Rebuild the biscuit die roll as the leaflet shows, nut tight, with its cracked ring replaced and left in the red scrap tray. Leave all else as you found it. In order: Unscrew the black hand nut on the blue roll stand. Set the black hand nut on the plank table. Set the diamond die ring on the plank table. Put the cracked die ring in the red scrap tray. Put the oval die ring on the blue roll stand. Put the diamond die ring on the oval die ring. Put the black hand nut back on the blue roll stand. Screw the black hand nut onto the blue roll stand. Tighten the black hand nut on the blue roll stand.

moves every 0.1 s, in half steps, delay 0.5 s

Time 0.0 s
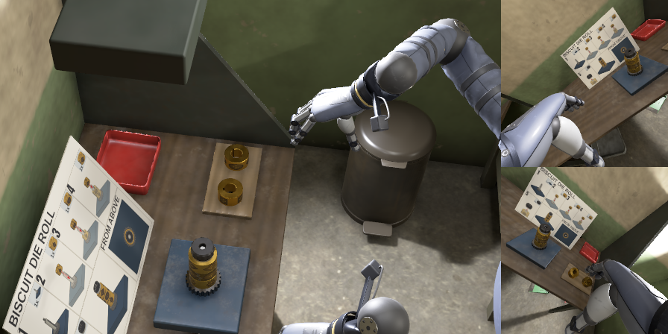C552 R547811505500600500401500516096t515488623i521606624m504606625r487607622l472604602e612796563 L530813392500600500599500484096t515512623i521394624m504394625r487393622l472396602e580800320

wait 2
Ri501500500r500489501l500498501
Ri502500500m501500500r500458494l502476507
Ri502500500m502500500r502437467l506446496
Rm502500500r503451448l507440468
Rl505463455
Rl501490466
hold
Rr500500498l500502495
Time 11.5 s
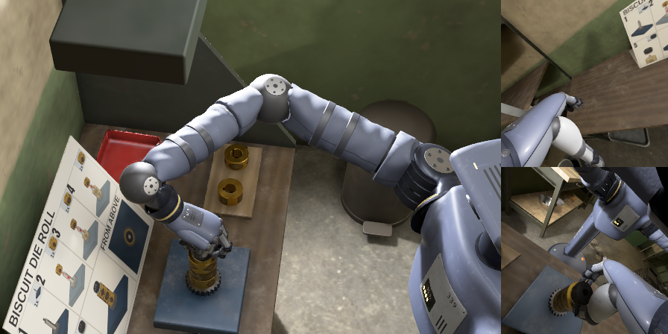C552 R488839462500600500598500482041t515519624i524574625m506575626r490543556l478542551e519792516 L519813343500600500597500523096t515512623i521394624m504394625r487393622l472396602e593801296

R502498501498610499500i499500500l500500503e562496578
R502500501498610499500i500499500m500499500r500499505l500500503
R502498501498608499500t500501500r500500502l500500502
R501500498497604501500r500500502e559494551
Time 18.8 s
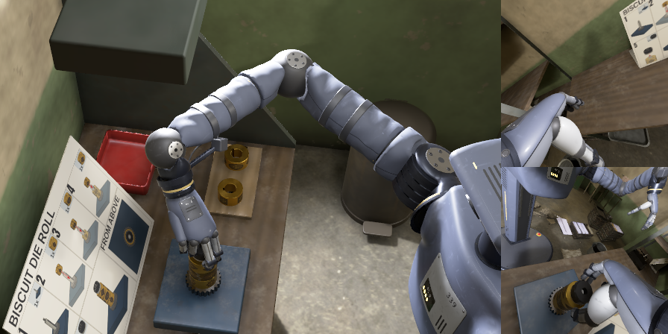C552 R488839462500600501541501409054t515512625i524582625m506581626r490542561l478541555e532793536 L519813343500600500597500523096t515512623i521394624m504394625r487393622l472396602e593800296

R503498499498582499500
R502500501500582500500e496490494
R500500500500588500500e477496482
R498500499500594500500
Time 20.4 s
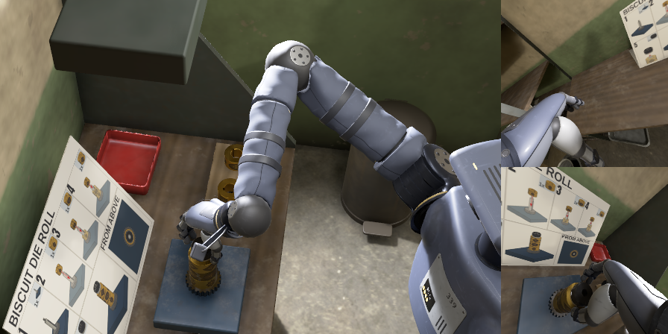C552 R488839462499600499430500571053t515513625i523581625m507581625r490541566l478539560e527775518 L519813343500600500597500523096t515512623i521394624m504394625r487393622l472396602e593801296

R500500500500500500500
hold
R500500500
R502500501500498500500t500508500i500492500m500492500
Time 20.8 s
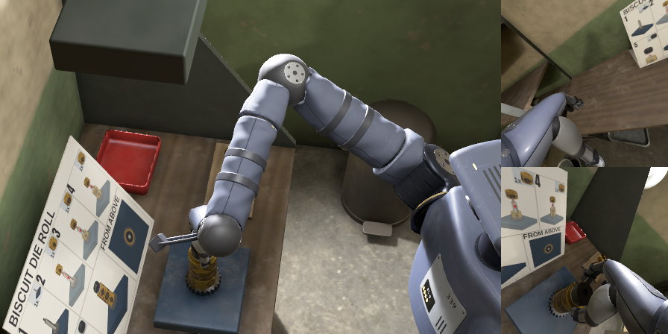C552 R488839462500600500482500598053t515513625i524581625m507581625r490541566l478539560e524770507 L519813343500600500597500523096t515512623i521394624m504394625r487393622l472396602e593801296

R502500501500496500500t500512500i500488500m500488500
R500500500500492500500t500512500i500488500m500488500
R500500500500486500500t500504499i500498499m500499499
R500500500500464500500t501517496i499493498m499494497r500500498l501501498
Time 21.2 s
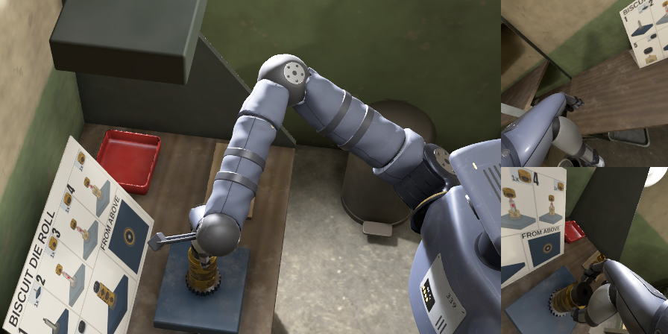C552 R488839462500600500483500598053t515513625i524581625m507581625r490541566l478539560e524770507 L519813343500600500597500523096t515512623i521394624m504394625r487393622l472396602e593801296

R498500499500428500500t502529491i498487496m499488495r500500497e521496543
R500498500500402500500t502532490i498485496m500486495r500500497l501500497
R499498502500394500500t502533490i499483496m500484495r500500497l501500497
R499498502500392500500r500500497e545524595
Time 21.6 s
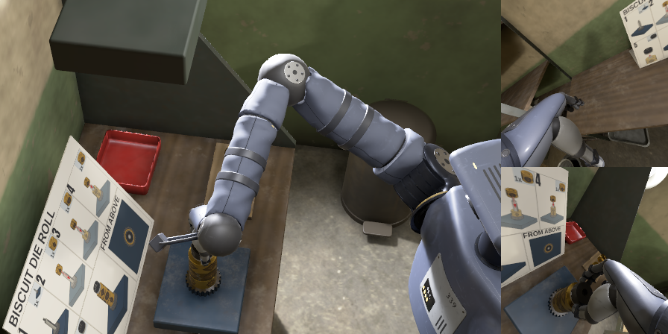C552 R488839462500600500479500598040t515518625i524573626m507574626r490541566l478539560e524770507 L519813343500600500597500523096t515512623i521394624m504394625r487393622l472396602e593801296

R499498502499392502500r500500497l500500498
R499498502497394501500r500500497l500500498e555546595
R499498502498394499500
R500498500500398500500r500501497l500501498
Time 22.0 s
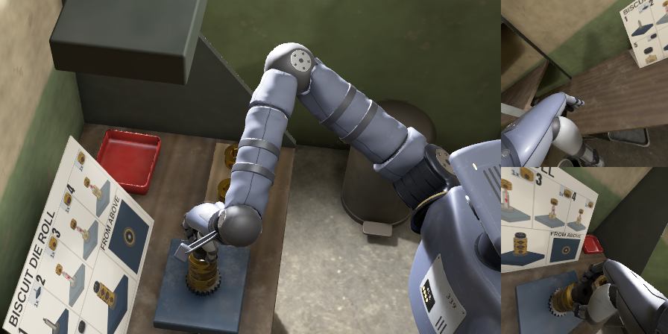C552 R488839462500600500437500578038t516520624i523573625m506574625r490541563l479539557e528770516 L519813343500600500597500523096t515512623i521394624m504394625r487393622l472396602e593801296

R499500502499406502500
R499500502498412499500e527536533
R499498502498414499500r500501499l500501499
R497498501498416499500
